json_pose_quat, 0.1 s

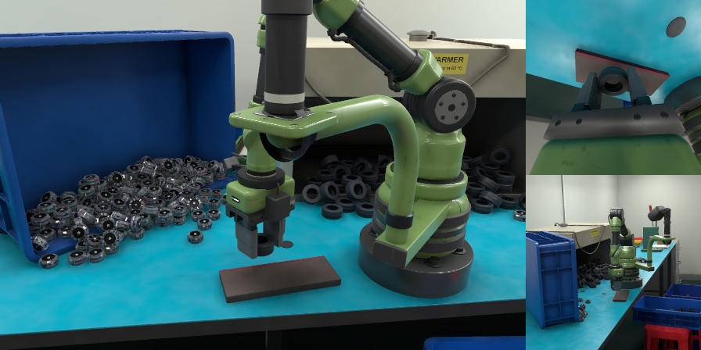R 181 181 44, 1 0 -100, -18 -98 0, 42. Camera -170 618 374, 58 -73 -36, -78 -63 1
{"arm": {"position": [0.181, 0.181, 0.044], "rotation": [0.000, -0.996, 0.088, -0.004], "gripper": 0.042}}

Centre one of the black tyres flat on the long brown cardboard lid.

{"arm": {"position": [0.148, 0.177, 0.030], "rotation": [0.000, -0.991, 0.132, 0.000], "gripper": 0.033}}
